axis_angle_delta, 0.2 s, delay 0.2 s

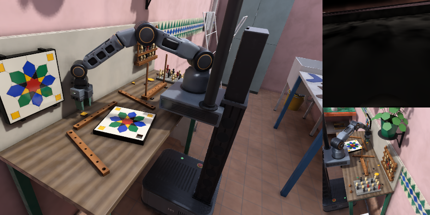R 513 377 63, 0 1 -100, 9 -100 -1, 40. Base. Camera -153 968 561, 33 -80 -50, -90 -43 10

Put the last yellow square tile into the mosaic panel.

position: 0.4 0.1 -1.4; rotation: -0.02 -0.03 1.00 0.5
base: 0.0 0.0 0.0
